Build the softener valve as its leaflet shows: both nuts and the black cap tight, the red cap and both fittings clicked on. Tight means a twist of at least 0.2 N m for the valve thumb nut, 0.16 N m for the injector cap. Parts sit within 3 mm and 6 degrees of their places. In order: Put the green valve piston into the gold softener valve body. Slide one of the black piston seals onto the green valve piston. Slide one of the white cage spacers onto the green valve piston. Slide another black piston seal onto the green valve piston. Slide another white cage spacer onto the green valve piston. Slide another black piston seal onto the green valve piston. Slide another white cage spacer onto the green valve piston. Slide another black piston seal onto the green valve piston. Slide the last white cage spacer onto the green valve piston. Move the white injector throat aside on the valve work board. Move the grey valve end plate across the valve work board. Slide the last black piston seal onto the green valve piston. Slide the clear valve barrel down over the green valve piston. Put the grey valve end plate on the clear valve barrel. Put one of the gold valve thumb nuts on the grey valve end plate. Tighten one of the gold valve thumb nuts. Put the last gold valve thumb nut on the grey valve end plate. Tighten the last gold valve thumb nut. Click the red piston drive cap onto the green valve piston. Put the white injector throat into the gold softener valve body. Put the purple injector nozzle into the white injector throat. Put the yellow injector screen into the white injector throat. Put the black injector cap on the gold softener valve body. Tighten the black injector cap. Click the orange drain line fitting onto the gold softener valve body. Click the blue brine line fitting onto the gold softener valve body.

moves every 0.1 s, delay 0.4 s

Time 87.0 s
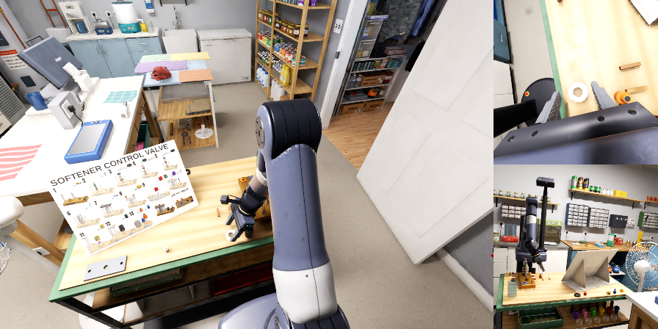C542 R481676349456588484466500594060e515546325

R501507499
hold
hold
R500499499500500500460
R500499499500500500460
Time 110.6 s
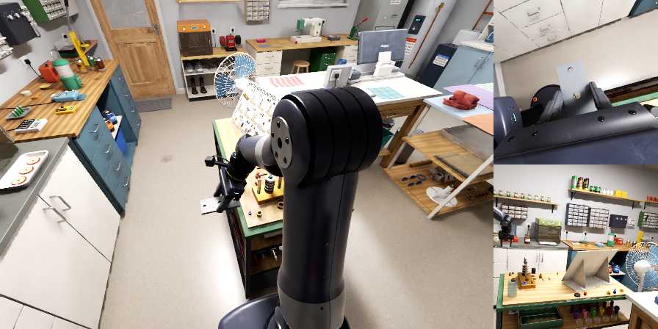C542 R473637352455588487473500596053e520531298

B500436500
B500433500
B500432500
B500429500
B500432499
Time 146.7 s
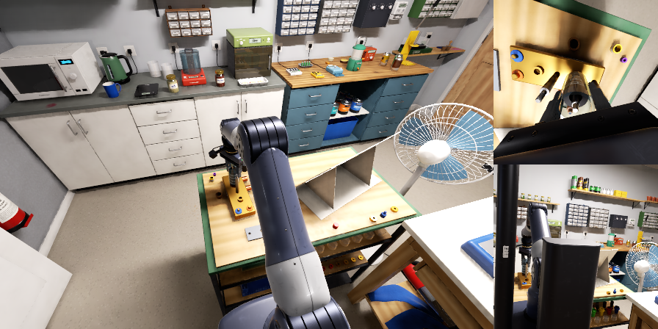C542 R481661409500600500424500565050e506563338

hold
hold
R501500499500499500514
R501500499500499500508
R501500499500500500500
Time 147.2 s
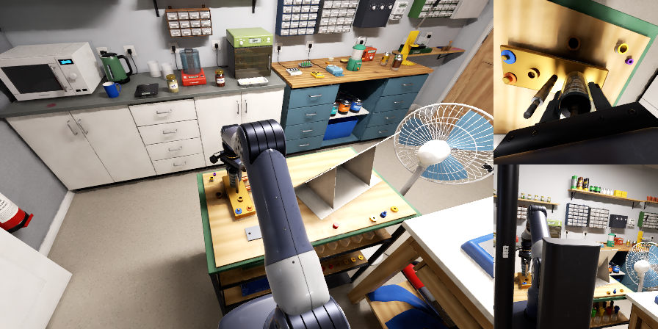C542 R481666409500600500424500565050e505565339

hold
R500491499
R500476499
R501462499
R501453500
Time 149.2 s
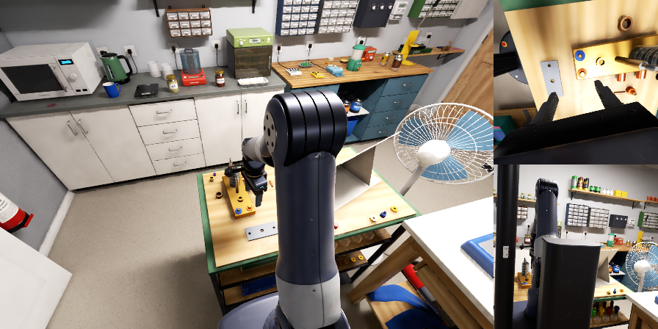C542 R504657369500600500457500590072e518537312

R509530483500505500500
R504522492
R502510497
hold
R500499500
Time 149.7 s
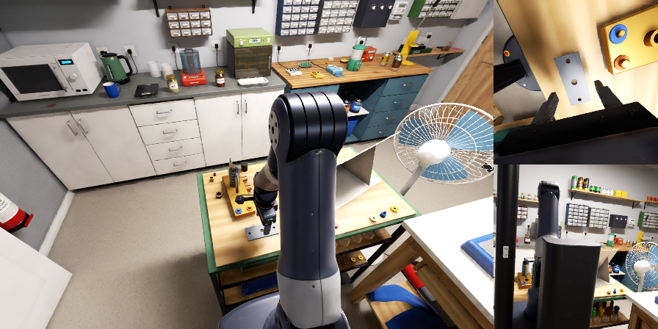C542 R512675354500600500471500596072e519540317

hold
hold
hold
R500500500
hold
hold
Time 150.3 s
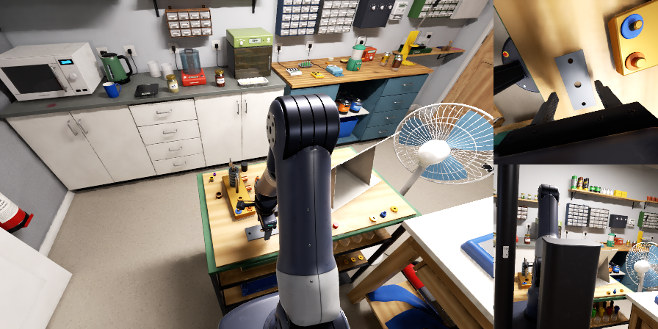C542 R513678354500600500472500596072e519542319

R499506501
R497512503500501500500
R498514502
R499512500
hold
R501501500
R501500500
R501500499500500501460
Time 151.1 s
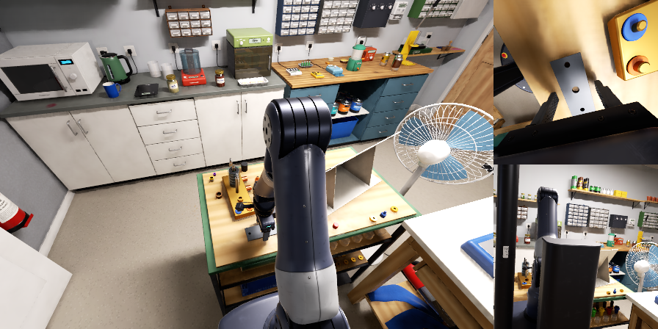C542 R512683355500600500473500596072e518546324

R500500499500500500460
R500499500500500500460
R500499500500500500460
R501499499500500500490
R501500499500500500490
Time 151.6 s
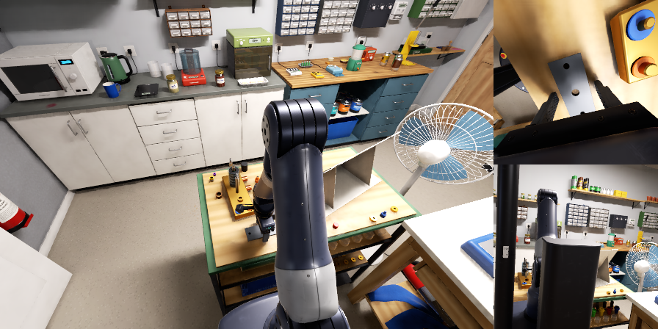C542 R512684355500600500473500596063e518546325

R500500499500500500490
R500499500
hold
hold
hold
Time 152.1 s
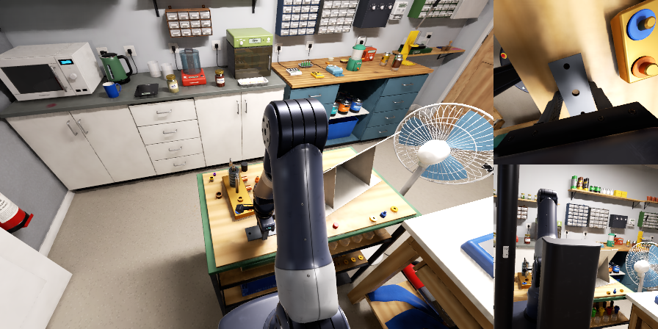C542 R512684355500600500473500596053e518546325

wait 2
R499490505500496500500
R498480511500491500500
R496476517500487500500
R495476520500484500500
R495476521500483500500
R495476521500483501500
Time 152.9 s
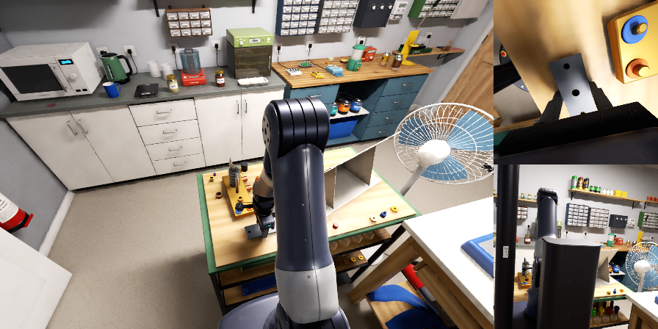C542 R511680357500600500466500594053e518544322

R495476522500483501500
R495475523500482500500
R495476522500482500500
R495477521500483500500
R495480521500483500500
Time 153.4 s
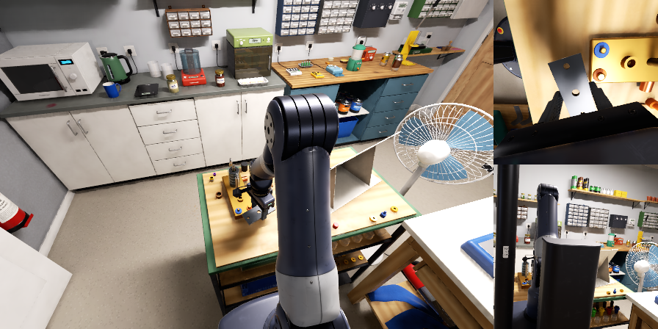C542 R508666369500600500438500579053e519541318

R494482522500482500500
R494484522501483500500
R495485522501483500500
R495487521500483501500
R495489521500483501500
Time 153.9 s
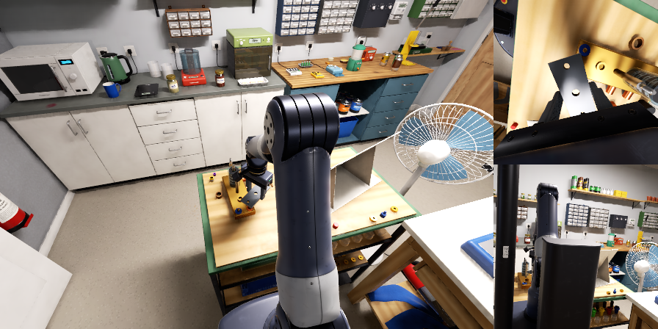C542 R504655381500600499415501553053e518541318

R495491522500483500500
R495492522500483500500
R495493522501482500500
R495493521501482500500
R495494521500483500500
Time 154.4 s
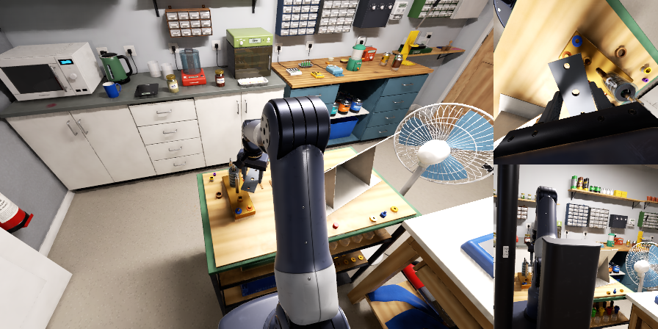C542 R501648394500600500403500523053e517545323

R495494522500483500500
R495494522500483500500
R495494521500483500500
R496497518501486500500
R497499513501489501500
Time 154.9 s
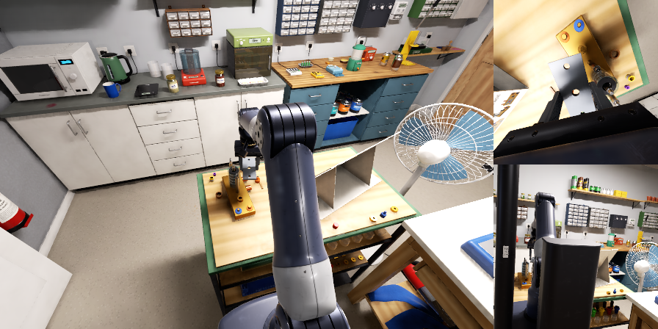C542 R497645406500600500401500489053e515552330

R499500506
hold
R500499499500500500500
hold
R499499498
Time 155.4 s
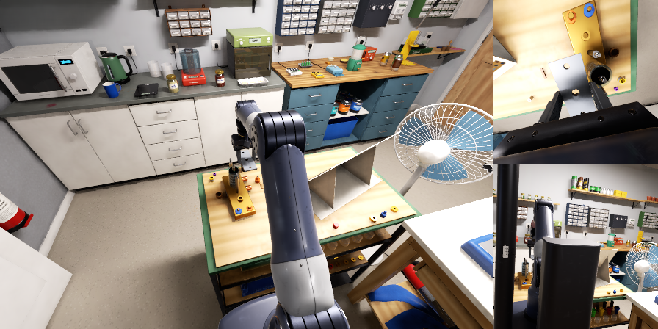C542 R495644414500600500406500467053e514558336

R492500496
R484501494
R481502492
R480502492
R480501492
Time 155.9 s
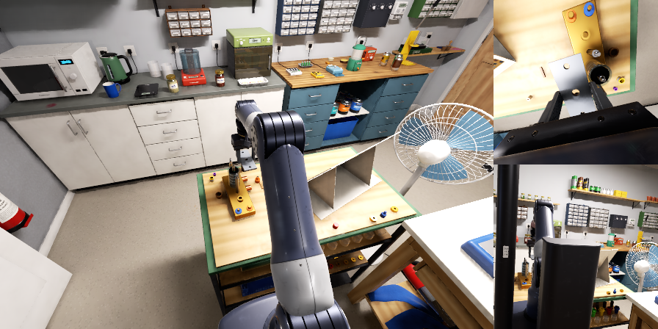C542 R493644414500600500406500467053e513558336

R481502493
R489506495
R497509497
R501506499
hold
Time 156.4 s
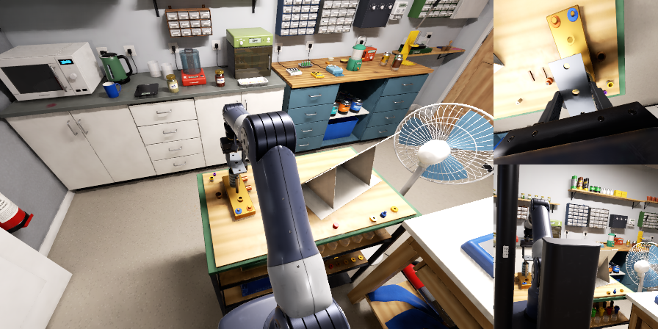C542 R482646410500600500406500467053e508558334

hold
hold
hold
hold
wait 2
R501503498
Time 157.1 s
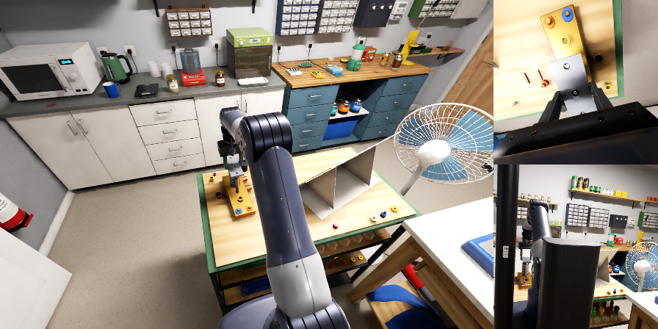C542 R481648409500600500406500467053e507558334

R501508498
R500511499
R500510499
R501506499
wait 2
R501501499500500500515
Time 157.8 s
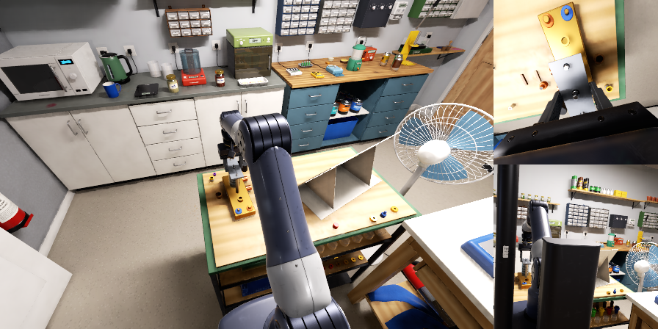C542 R481653409500600500406500467053e506560335

R501501499500500500507
hold
hold
R501497497
R505488487
R509478475
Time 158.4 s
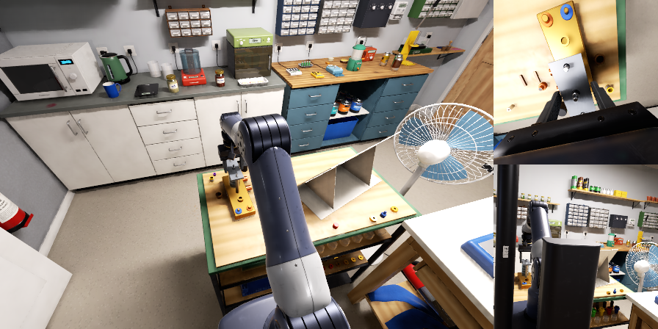C542 R481654409500600500406500467060e506560336

R512469466
R514468462
R519469460500499500500
R525474460500498499484
R534484464499496499500
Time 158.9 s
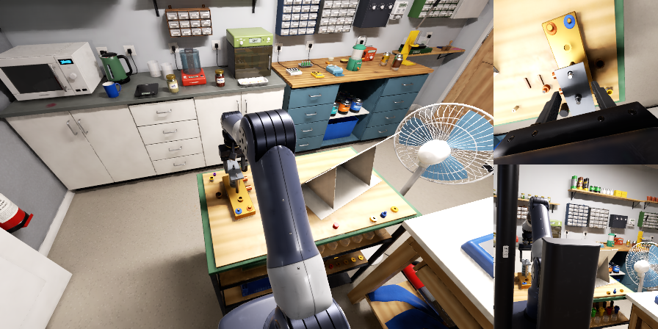C542 R484647402500600500406500467060e509550327

R541492467499495500500
R545500472499494500500
R549505475499494500500
R549509478500494500500
R549510479500493500500
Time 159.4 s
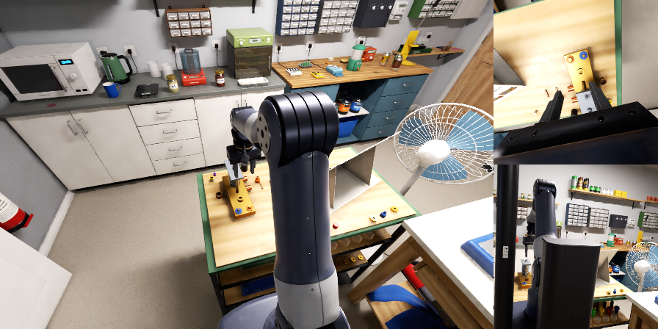C542 R498634382500600500407500463044e519535308

R549510479500493499500
R548510480500493499500
R549510479500493499500
R549510480500494500500
R549510480500494500500
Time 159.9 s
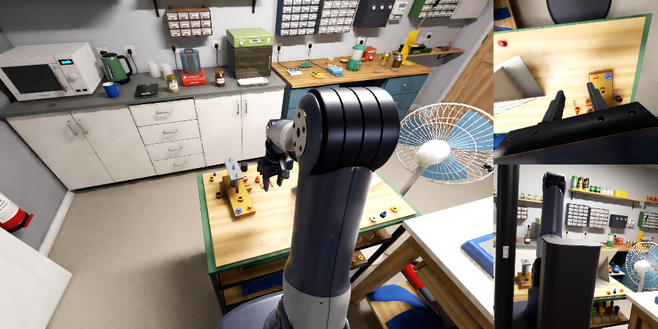C542 R525638370499600500412499452044e528531300

R548510481500493499500
R549510485500493499500
R551511491499493499500
R551511497499493499500
R552511501500493499500
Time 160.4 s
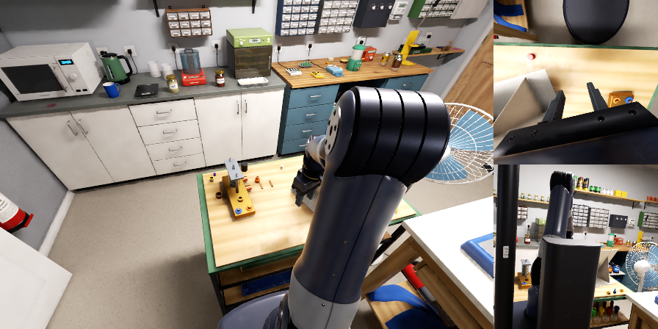C542 R552644360499600500419500441044e537530297

R553511506500493499500
R553511510500493500500
R552511514500493500500
R549510515500493499500
R550510517500493499500
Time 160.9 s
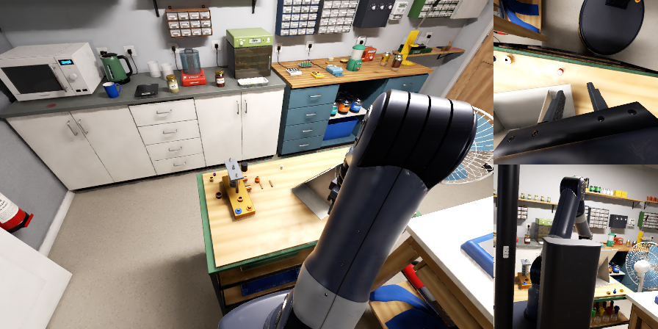C542 R580650357500600500428500430044e550536304

R548510519501494499500
R548510519501494499500
R548510518500493499500
R549510519500493500500
R549510519501494500500
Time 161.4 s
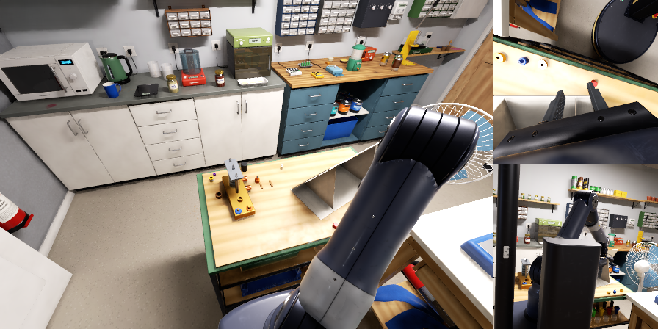C542 R608656366499600499438499421044e567548314

R548510518501494499500
R548511518500493499500
R544516517500494499500
R537521515501495499500
R523525509
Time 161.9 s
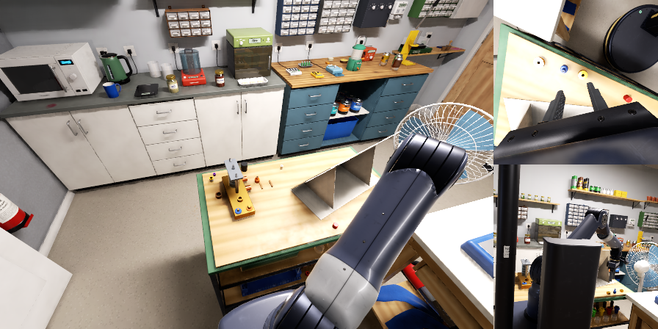C542 R635662376499600500449499414044e583569322

R511526504501499500500
R503516502
R500505500500500499500
hold
R499499500
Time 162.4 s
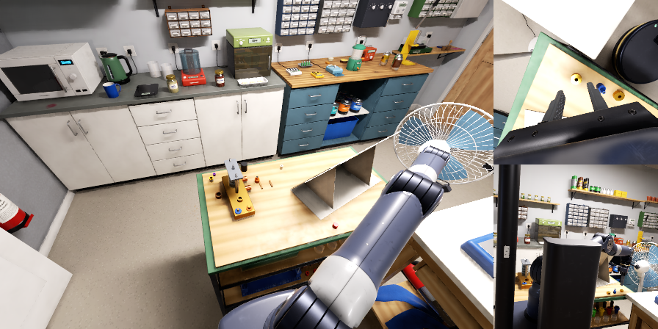C542 R653673384500600500456500410044e594597327

hold
hold
hold
hold
R498499499
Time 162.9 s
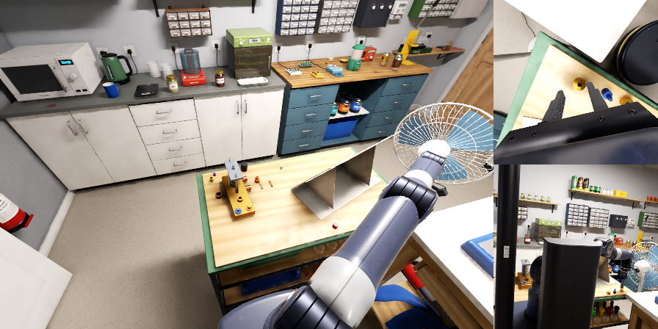C542 R654676384500600500457500410044e594598328

hold
hold
R499498500
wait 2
R499507495
R498515491
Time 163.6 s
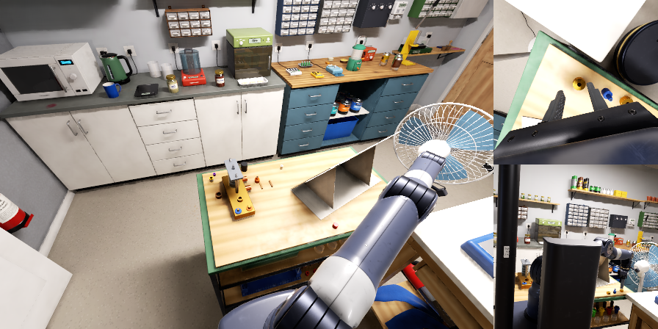C542 R654676384500600500457500410044e594598328

R498516493
R499514498
R499509499
hold
hold
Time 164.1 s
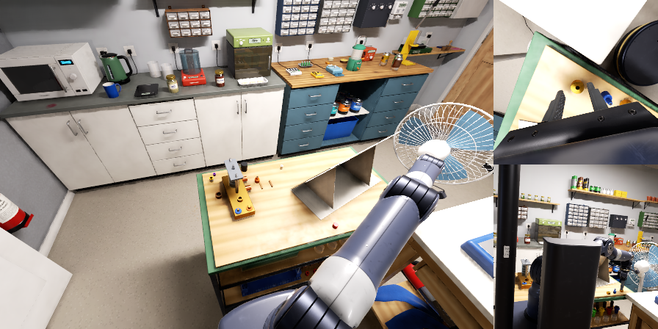C542 R653681382500600500457500410044e594597327

R499499499500500500460
R499499500500500500460
R499499500500500500460
R499499499500500500465
hold
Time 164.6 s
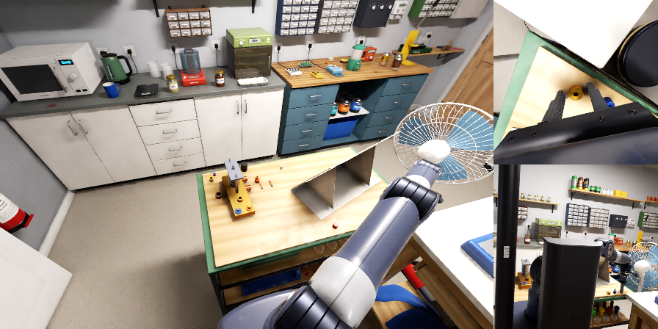C542 R653684382500600500457500410044e594598327

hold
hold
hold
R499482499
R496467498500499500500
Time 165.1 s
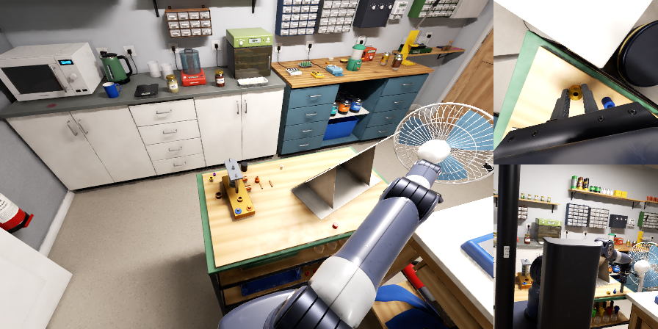C542 R653684382500600500457500410024e594599327

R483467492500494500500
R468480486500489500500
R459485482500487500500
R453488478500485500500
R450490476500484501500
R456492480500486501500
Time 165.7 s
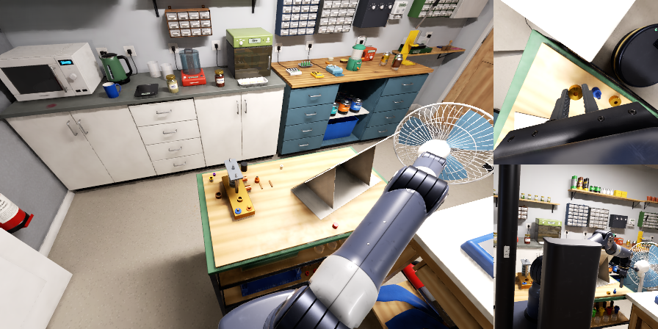C542 R647672379500600500465500407025e589581325

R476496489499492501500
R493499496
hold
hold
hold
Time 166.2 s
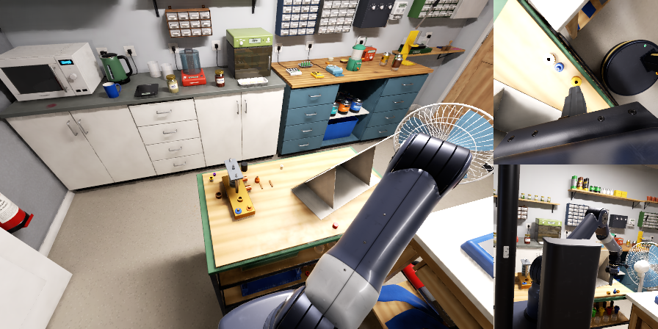C542 R626668369500600500488500401000e578560319

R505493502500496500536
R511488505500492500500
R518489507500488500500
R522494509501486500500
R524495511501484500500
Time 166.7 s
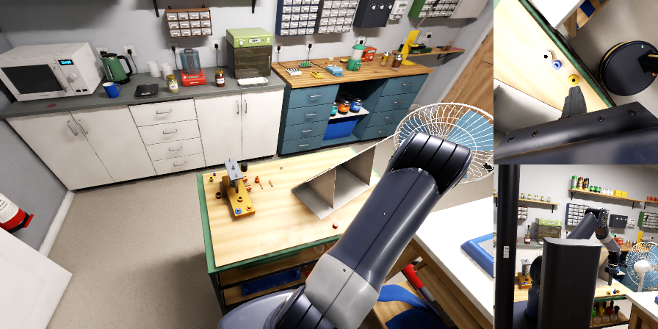C542 R627667370500600500491500400002e578560319

R524496511500484500500
R523499510500484499500
R522504509500485499500
R515516506500490500500
R506526503500496500500
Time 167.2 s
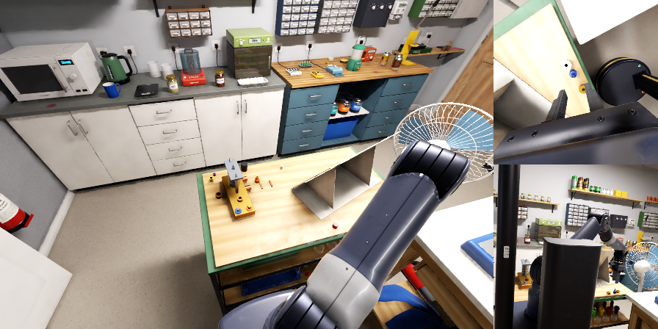C542 R638663375499600500518500402036e584568321

R501527501
R500523500
R499513499
R499503499
hold
